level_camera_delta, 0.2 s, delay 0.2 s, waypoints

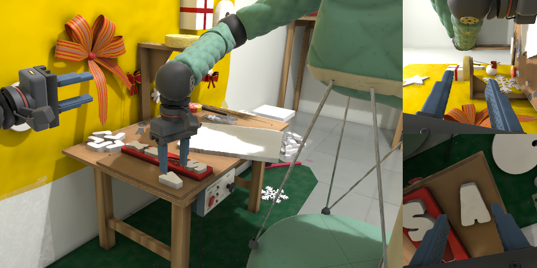R -52 364 722, 0 100 0, -72 0 -70, 53. L -233 166 661, 63 -7 77, -15 97 21, 41. Camera 827, 2 36 93, 100 -5 0

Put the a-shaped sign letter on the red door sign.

R499520500500500500500 L499501500500502500500
